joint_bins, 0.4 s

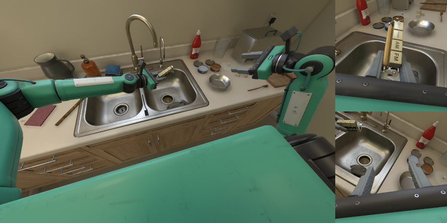R joints 3 43 44 138 -107 89 -26, 453 -432 1227, 84 27 -47, 48 -78 40, 66. L joints 86 22 -107 95 165 8 90, 642 -138 1076, 38 -88 -29, -92 -33 -20, 29. Torso joints 727. Camera 123 -22 1505, 53 -15 -83, -28 -96 0

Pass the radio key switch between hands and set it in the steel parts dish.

130 131 102 120 146 126 112 153 153 110 112 115 107 80 153 0 128
